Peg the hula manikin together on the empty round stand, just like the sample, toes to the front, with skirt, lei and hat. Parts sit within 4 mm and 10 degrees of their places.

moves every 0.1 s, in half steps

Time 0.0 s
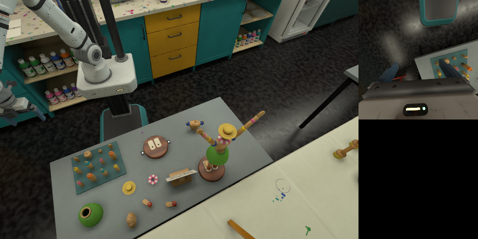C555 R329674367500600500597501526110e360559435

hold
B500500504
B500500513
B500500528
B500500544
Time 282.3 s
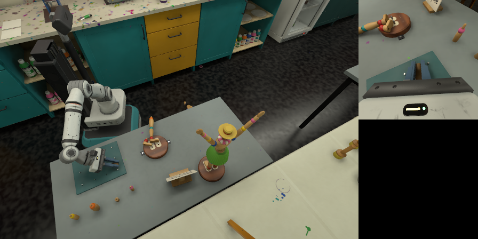C555 R421731341577564507509500400013e363683428

hold
hold
R500500500500500500523
hold
hold
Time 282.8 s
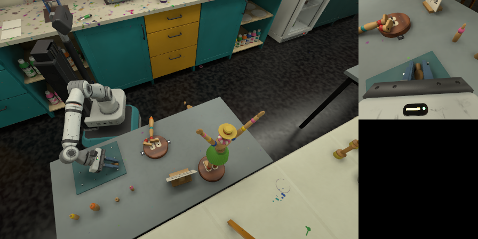C555 R421731340577564507509500400026e363683428

hold
hold
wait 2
R500502500
hold
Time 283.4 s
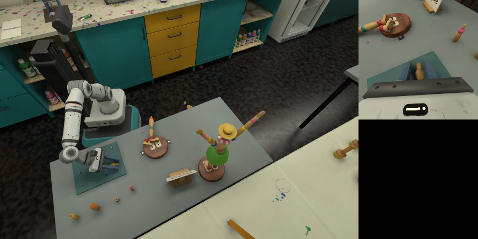C555 R421731341577564507509499400036e363683428

hold
R488500497501498502500
R474500495
R468500495500498500500
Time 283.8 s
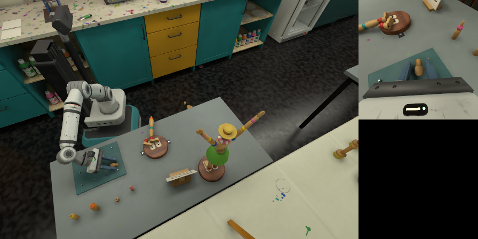C555 R417731340576564508510500400036e362684427

R472500497
R482500496
hold
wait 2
R503500500500500500464
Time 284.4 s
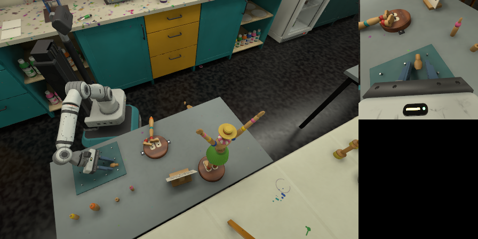C555 R414731339576564508511500401036e360684427

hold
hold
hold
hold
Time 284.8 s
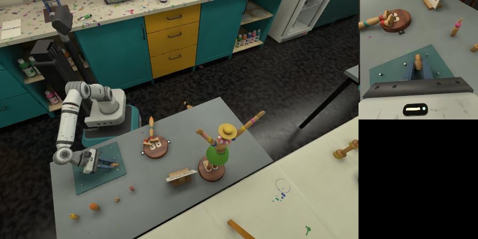C555 R414731339576564508511500401021e361684427

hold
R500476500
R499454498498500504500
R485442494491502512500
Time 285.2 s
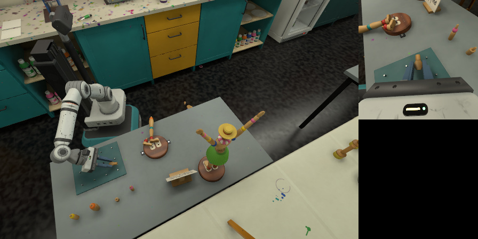C555 R414725339575566507510499401022e361683427

R472446487482502522500
R451456480471504538500
R437472471465504550500
R427480465462500555500
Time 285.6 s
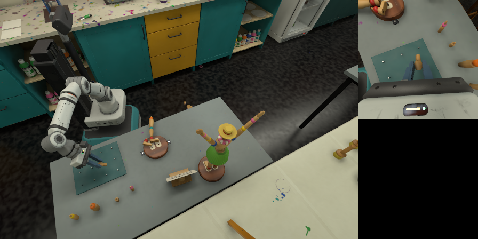C555 R402717334552585489511480403021e361680432

R424488465461498561500
R423492466465494563500
R421492468469492565500
R423496469475490568500
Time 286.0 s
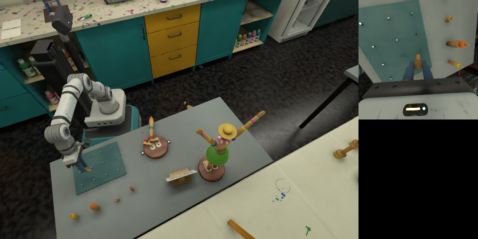C555 R387715328517594470526466409021e363678435

R423496474480488569500
R422504475489488570500
R423508479493488572500
R425514482499488570500
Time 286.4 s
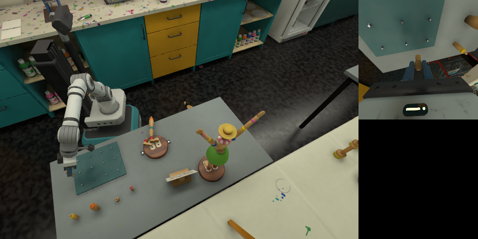C555 R369715322467585459551480416021e367678436

R429520487502492564500
R444532490504496550500
R464536496503496533500
R482526499504498518500
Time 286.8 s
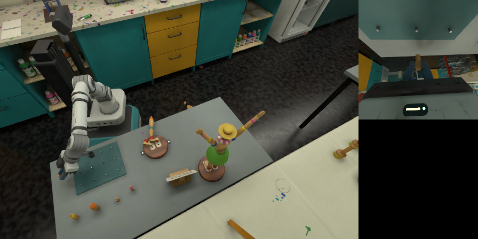C555 R358721320444572460557498418021e369679434

hold
hold
R500500500
R500502500
R500516500
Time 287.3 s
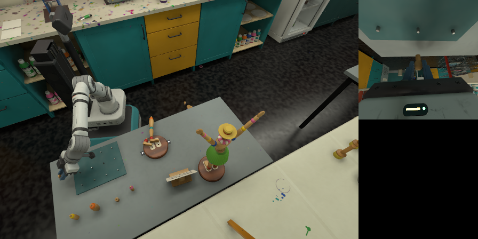C555 R358722320442571460557500418021e369680434

R500528500
R500528500
R500522503
R500514500
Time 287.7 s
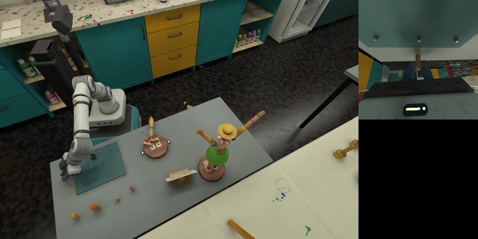C555 R358727320442571460557500418021e369680434

R500508500
R500506500
hold
hold
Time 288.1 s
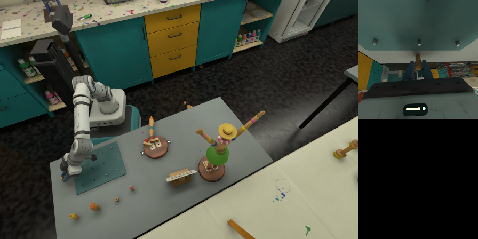C555 R358729320442571460557500418021e369680433

R500502500
R500504500
hold
hold
R500500500
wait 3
R500500500500500500528
hold
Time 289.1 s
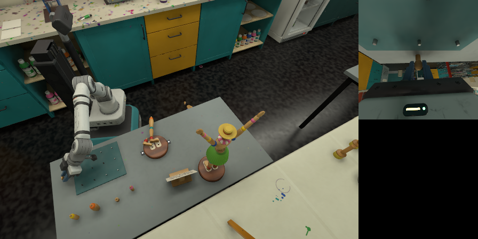C555 R358729320442571460557500418021e369680433

hold
hold
hold
hold
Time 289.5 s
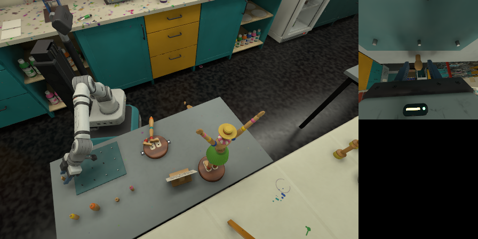C555 R358729320442571460557500418049e369680433

hold
hold
R516482510500500500505
R532466521
R541454529500498500500
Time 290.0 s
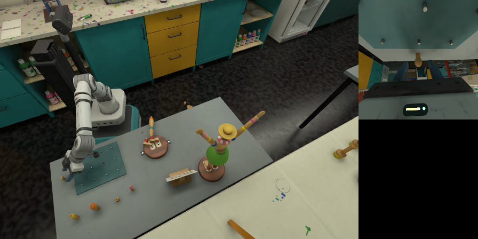C555 R362724323442571460557500418054e370679435

R543456532504496502500
R550464545514482512500
R559478556526468520500
R562486563533458525500
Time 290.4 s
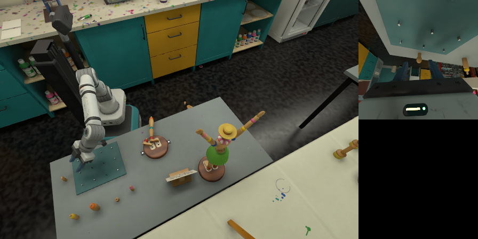C555 R374717334442571460569517430054e373675442

R563490565537452527500
R561490562537448527500
R558494558535446529500
R556496558533446530500
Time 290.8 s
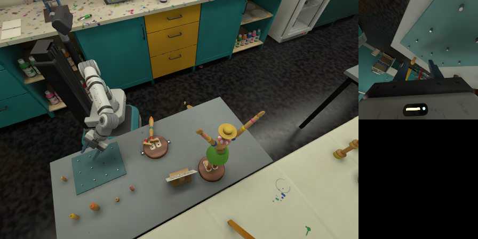C555 R387716347443569455582548470054e375670453

R554494557531446529500
R553494555531446529500
R552496553529446528500
R552498551528444529500
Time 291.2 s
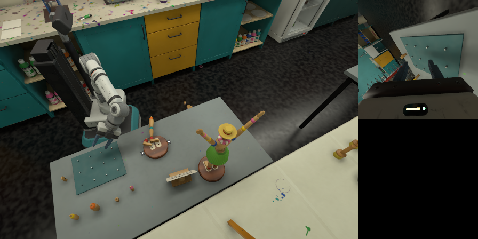C555 R399715359448568448572567516054e374666463

R552498551526444530500
R552498551525444532500
R551500549523442530500
R551500549522442531500
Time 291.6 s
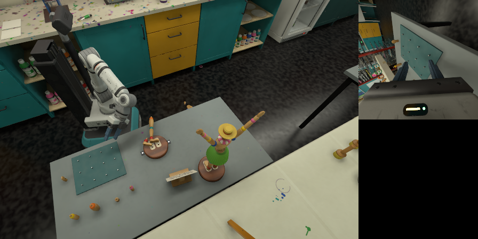C555 R409715368455566440544575550054e372664471

R551500549520444532500
R554502549519442534500
R552502551517442532500
R552502551516442533500
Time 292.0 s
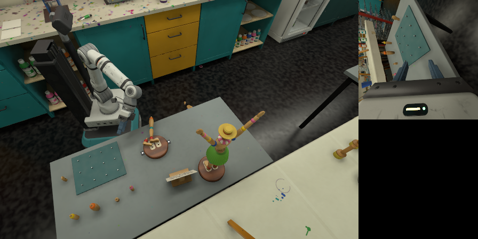C555 R420715379467565432498572570054e370662478

R549502550514442535500
R551504552513442536500
R551506552510442535500
R551508552508442537500
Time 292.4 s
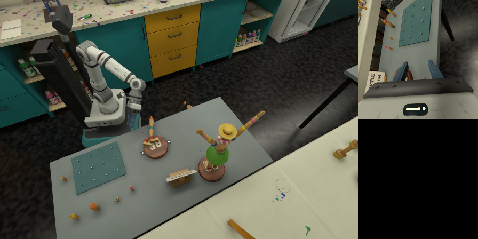C555 R433716392482564426445556562054e366661483

R549506553508442537500
R550508555507442538500
R549510556504442538500
R550512557501442537500
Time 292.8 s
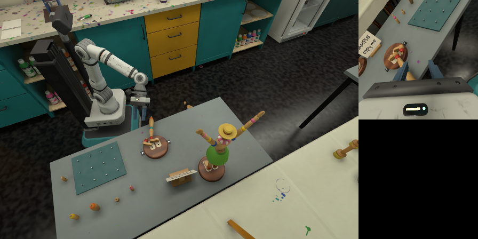C555 R444718404496564423411532531054e364661487

R547514557501444537500
R546518556501446537500
R541518549499450534500
R532522538498460527500
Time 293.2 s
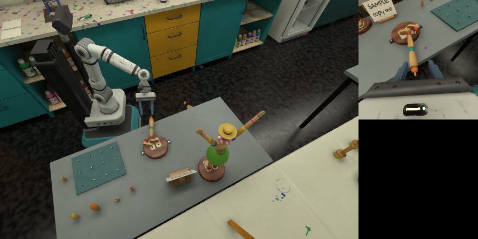C555 R453722416509564424400506494054e363661488

R521522524499472518500
R511514511499486508500
R502504503500496503500
hold
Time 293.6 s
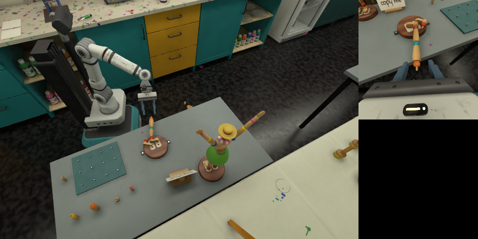C555 R455724418512564424401499484054e363661488

hold
R509510485500504500500
R516520472500508500500
R514528466
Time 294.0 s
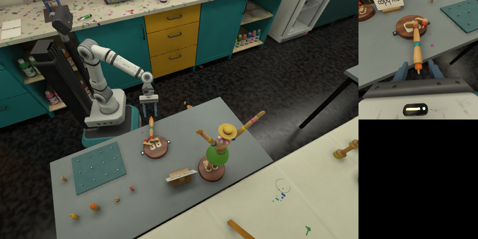C555 R457727414509564424401499488054e367661487

R507524469
R503522472
R502522473
R503520478
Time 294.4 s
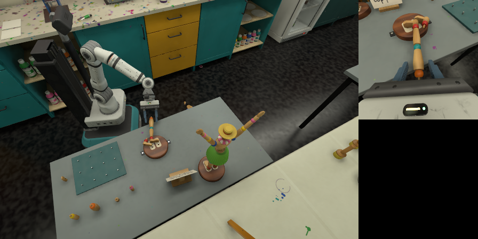C555 R458732408509564424401499488054e372662484

R502516480
R501508489
hold
R500502497500502500500
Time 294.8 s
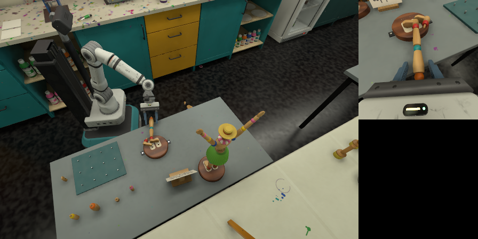C555 R459733406509564424401500488054e373662483

hold
R500502497500500500460
R500502497500500500460
R500502497500500500460
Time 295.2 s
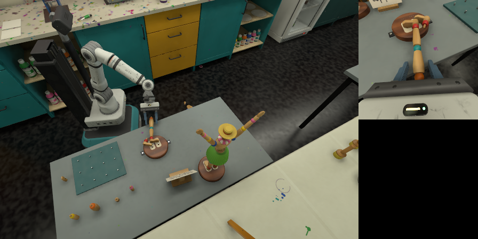C555 R459734406509564424401500488047e373662483

R499502498501500502460
R497502500500502503460
R497502500498502501466
R500502500500500500500
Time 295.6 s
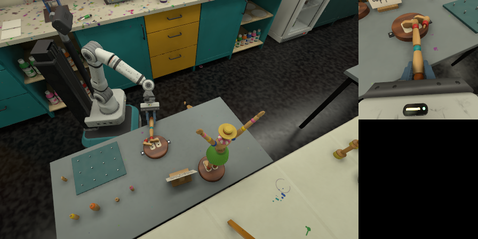C555 R459733406509564424401500488028e373662483

hold
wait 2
R500502503
R499502506
R499502511
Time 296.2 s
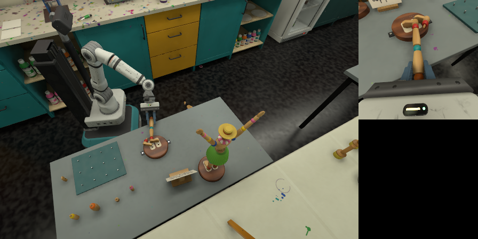C555 R459734406509564424401500488028e373662484

R498502514
R498502514
R498502514
R498502517
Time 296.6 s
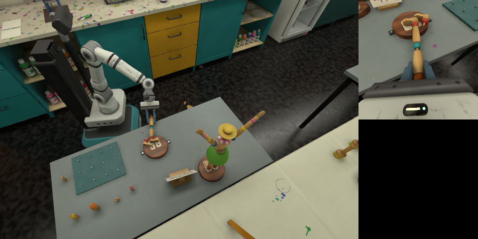C555 R458734409509564424401500488028e372662484

R498504517
hold
hold
hold
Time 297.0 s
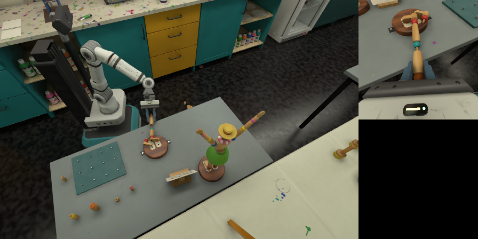C555 R458734411509565424401499488028e372662485

hold
R500498500
hold
R498498501
hold
R500498500
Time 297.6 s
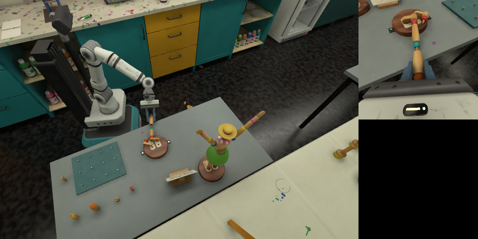C555 R458734411509564424401500488028e371662485

hold
hold
R498492517
R495484532500502500500
R486480521502510493500
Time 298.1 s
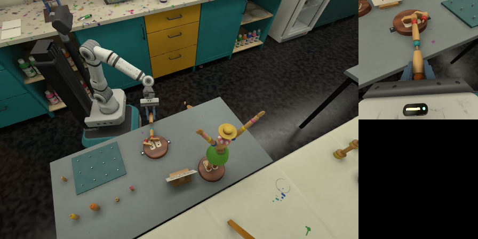C555 R457732415508564424401500489028e370661486

R476482496505520484500
R464478470507530474500
R457476452510540467500
R452476441510546461500
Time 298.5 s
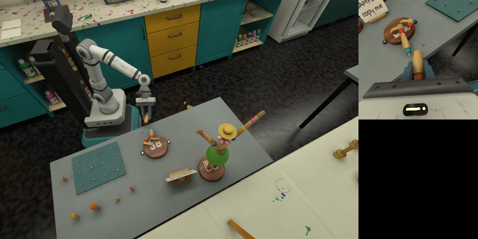C555 R450728410505567426402518510028e365661487

R451476437509548460500
R450476435508550458500
R451480434507550457500
R453478433504548456500
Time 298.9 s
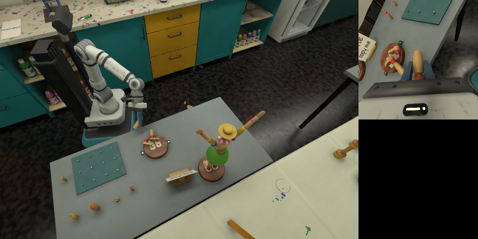C555 R439723396501572430423545546028e363661486

R453480433504548456500
R454480435504548456500
R451480434504548456500
R453482433503548455500
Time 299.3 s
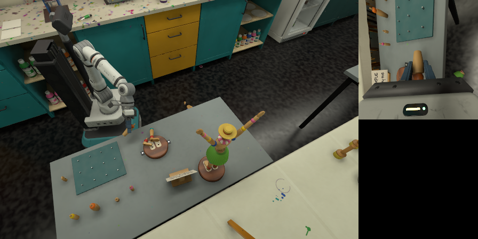C555 R430719383500574432457561567028e362661484

R453484433503548455500
R454484432500548454500
R451482431500548454500
R450486430500546454500
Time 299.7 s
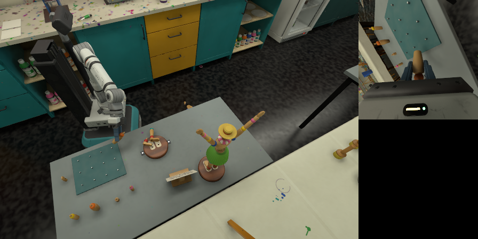C555 R418715366502574433512566574028e363661480

R451488427500546454500
R449490428500546454500
R449490428499546453500
R446492428499546453500
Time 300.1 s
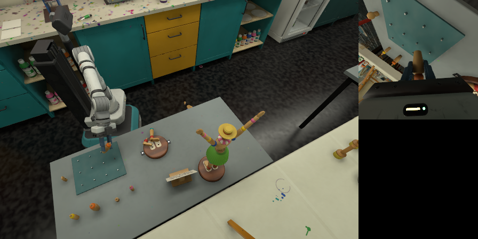C555 R407713350505573432558553562028e363662473

R443498428499546453500
R441502427499544453500
R441504427499544453500
R440510430498544456500
